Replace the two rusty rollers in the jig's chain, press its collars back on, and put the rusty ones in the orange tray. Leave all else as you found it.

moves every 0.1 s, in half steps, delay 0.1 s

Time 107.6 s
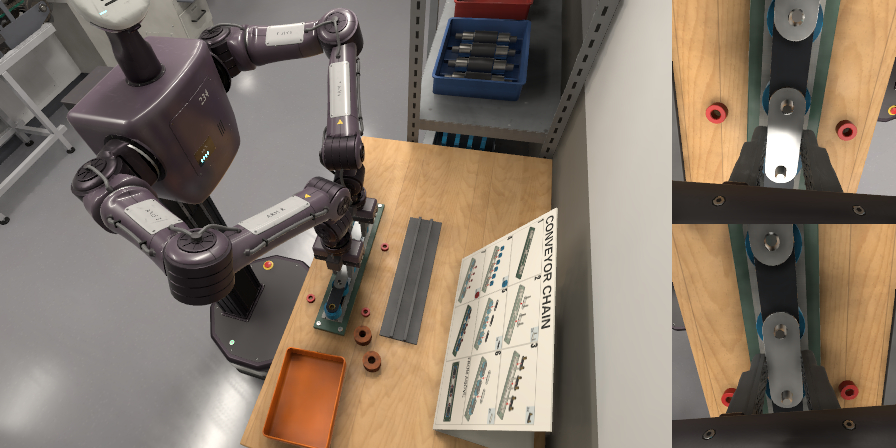C553 R478724376500600500595500470029e434622326 L487724406500600500405500531029e487622472

R497498501500502500513 L497498501500500500513
hold
hold
hold
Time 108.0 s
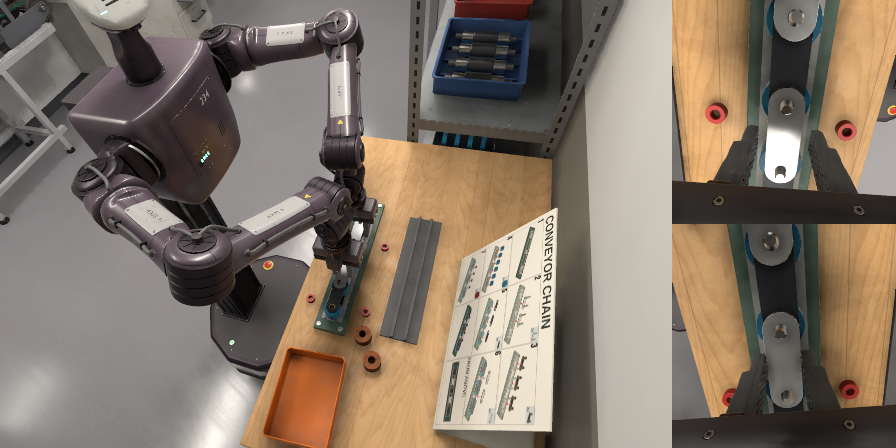C553 R478724375500600500595500469042e434622326 L487724405500600500405500531042e487622472

hold
R499496502 L499496502
R499478502e499482502 L499482502
R498460499498500499492 L497468503500500500492
R507458485 L486466507
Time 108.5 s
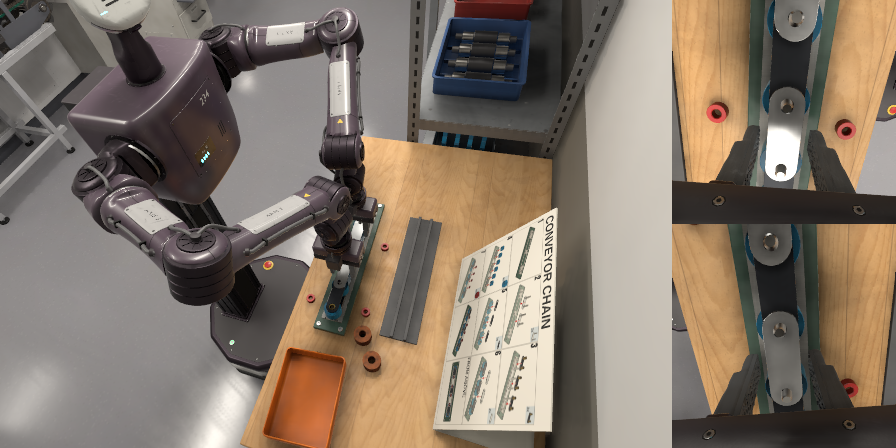C553 R478721375500600500595500469035e433619326 L487722405500600500405500531035e487621473

R518466466500500500500 L474472512
R531488442 L454490523
R542510424 L437510531
R539536425 L438534529
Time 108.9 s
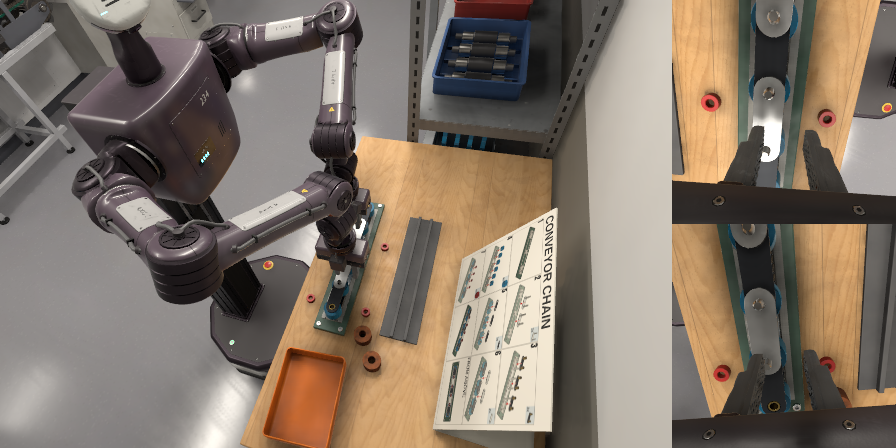C553 R484717363500600500595500469034e430618323 L478718410500600500405500531034e487620477

R534554436 L450552523e503526497
R520556461 L471552515
R509546484 L486540507
R502526496 L494522504
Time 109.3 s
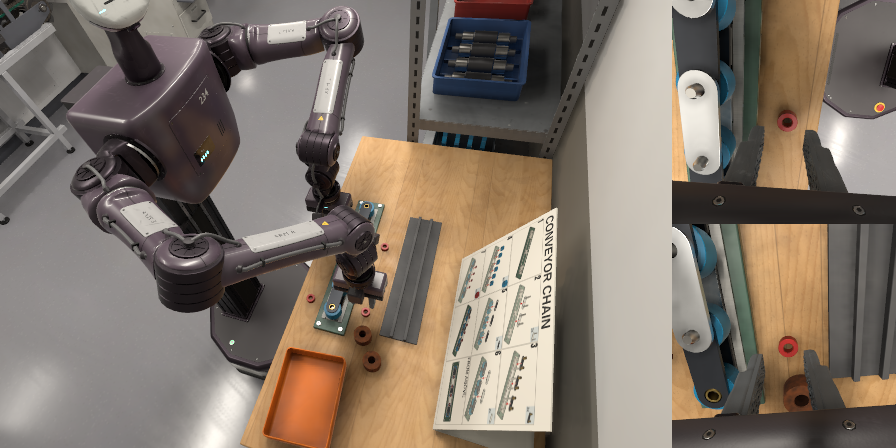C553 R490727354500600500595500469034e432624323 L471728413500600500405500531034e488626476

hold
R497498503
hold
hold
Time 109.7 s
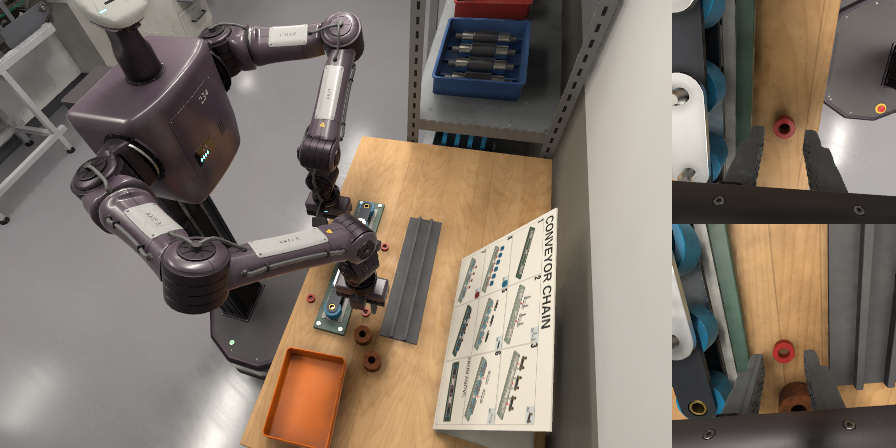C553 R490730353500600500595500469034e432624323 L471730413500600500405500531034e488626476

hold
hold
L501498503
hold
hold
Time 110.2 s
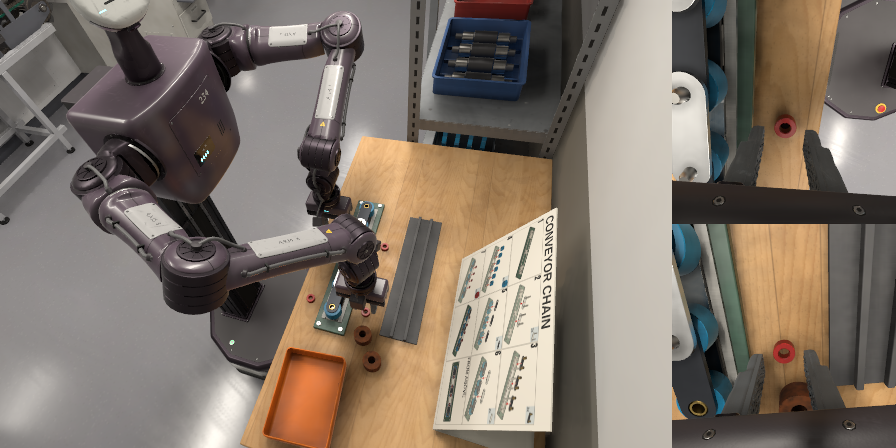C553 R490730353500600500595500469034e432624323 L471730413500600500405500531034e488626476

hold
R499508502 L497508501
R499516502 L496518500
R497524501 L497526503
R498526499 L499528502
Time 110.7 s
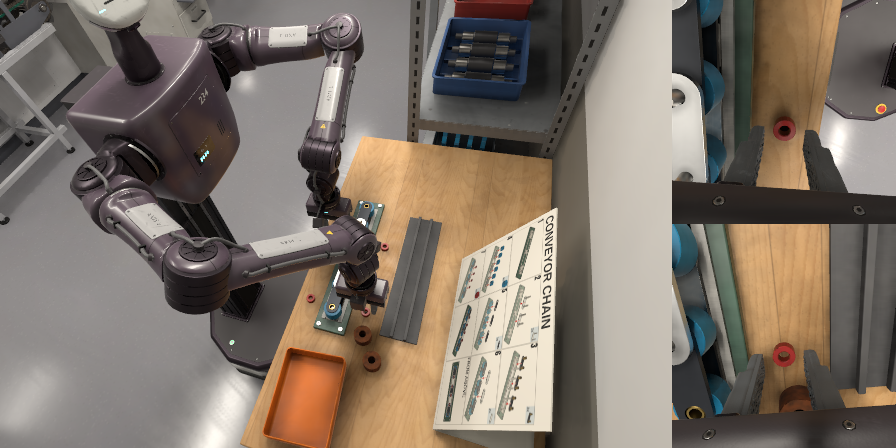C553 R490732354500600500595500469034e432626324 L471732413500600500405500531034e488628476

R498522499 L497520501
R497512501 L497512501
R497504501
hold
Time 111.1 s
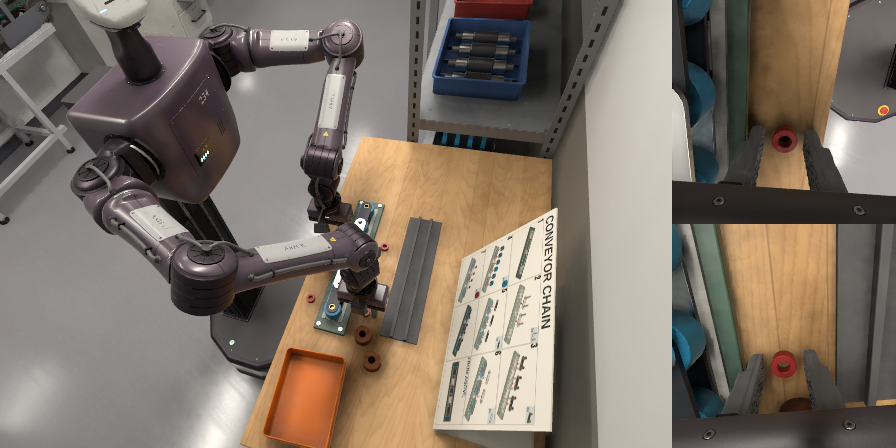C553 R490737353500600500595500469034e433628324 L471737413500600500405500531034e488631475

hold
R499498502500500500466 L499498502500500500466
hold
hold
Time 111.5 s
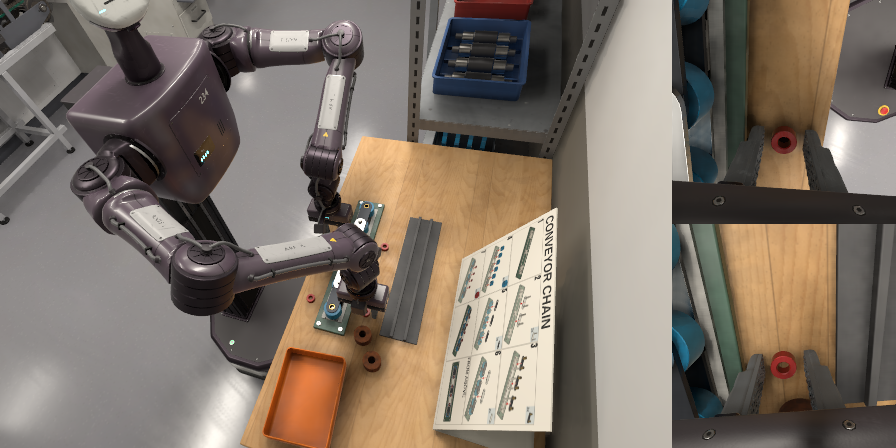C553 R490737353500600500595500469034e433628324 L471737413500600500405500531034e488631475

hold
hold
hold
R497494501
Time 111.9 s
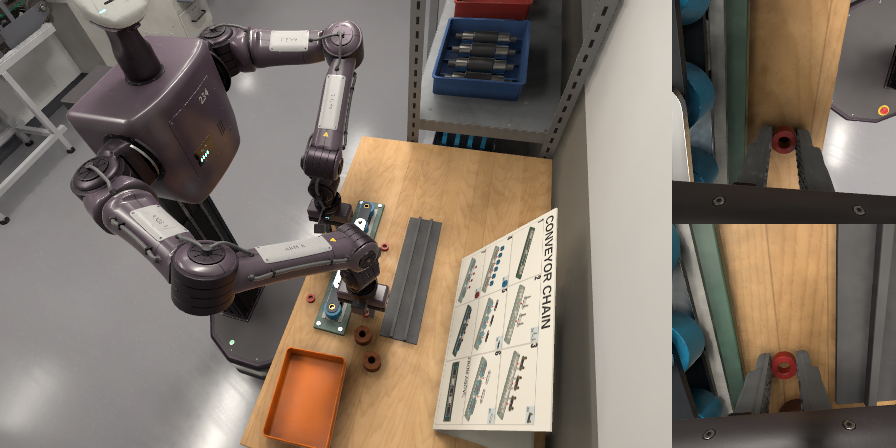C553 R490737353500600500595500469021e433628324 L471737413500600500405500531021e488631475

R497476501 L499484502
R497456505 L499468502
R493436519e495462497 L504448502
R487426534 L511432501e499456513
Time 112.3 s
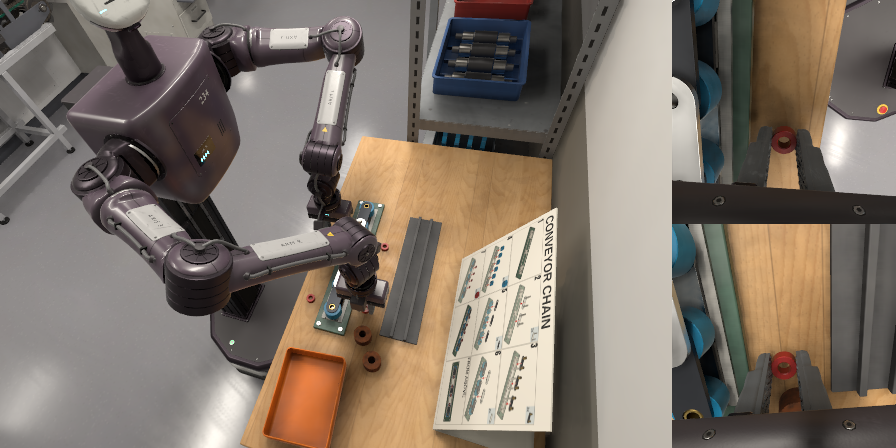C553 R490728355501600500595499469021e432623323 L471730413500600500405500531021e488627477

R477436560 L530432503
R470456583 L550442501
R470478594 L564462501
R471492592 L566480500
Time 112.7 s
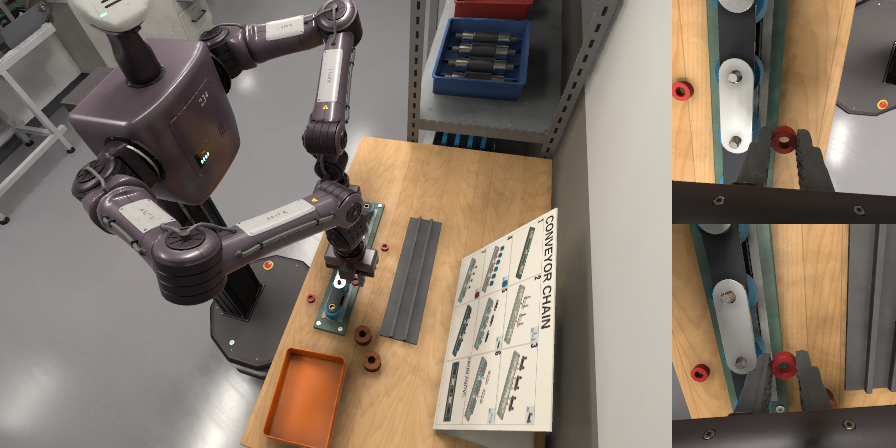C553 R483718374500600500595499469021e433619326 L483717413500600500405500531021e487619480

R474500576 L553496500
R480500553e520500524 L532504502
R487500527 L513504501
R494498508
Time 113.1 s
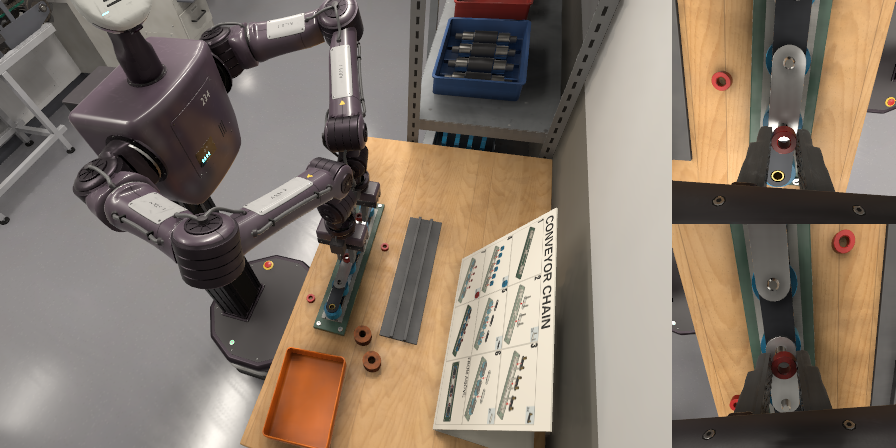C553 R480718383500600500595500469021e437619331 L490718413499600500405499531021e487619481

L498500499501500498500
hold
hold
R498506499 L497506503
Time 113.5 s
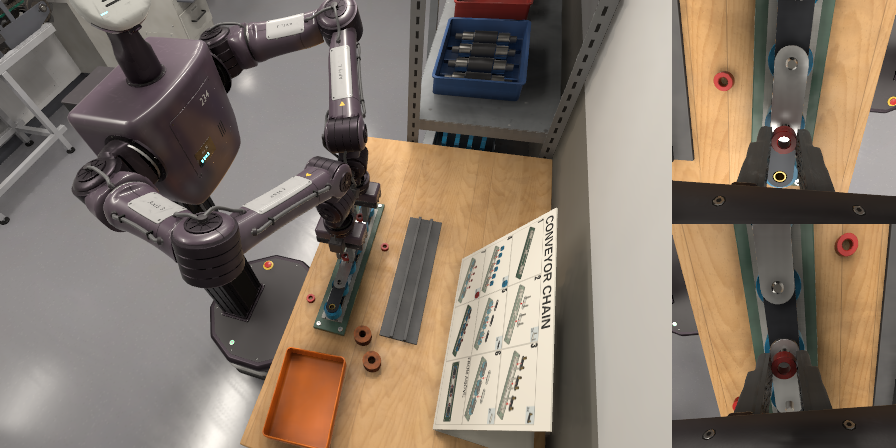C553 R480718383500600500595500469021e437619331 L490718413500600500405500531021e487619480

R497512501 L497512503
R499516502 L497514501
R499516502 L497516501
R497516501 L497516501
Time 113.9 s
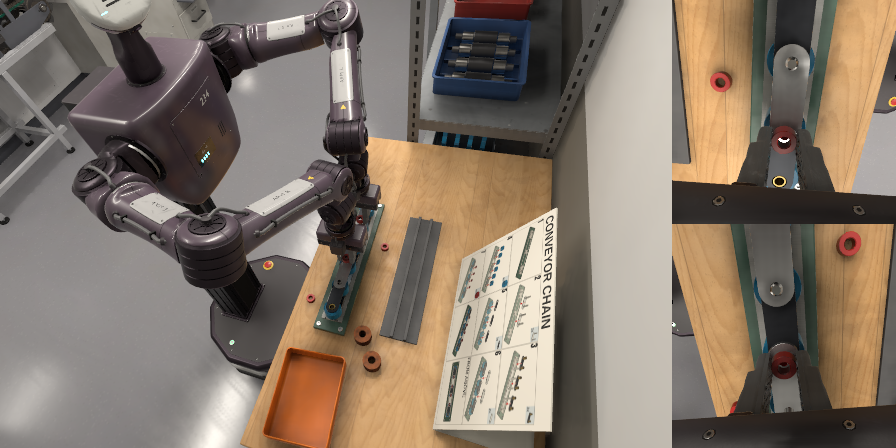C553 R480721383500600500595500469021e438621331 L490721413500600501405500531021e487621480

R497514501 L498514499
R497508501 L498508499
hold
hold
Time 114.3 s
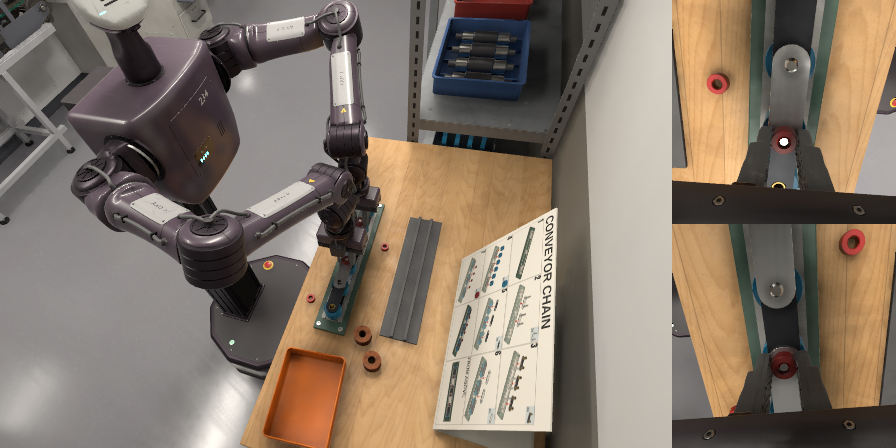C553 R480723383500600500595499469021e438622331 L490722413500600500405500531021e487622480

R499500502 L497500501
R497496501 L497496501
R497494501 L497494501
hold
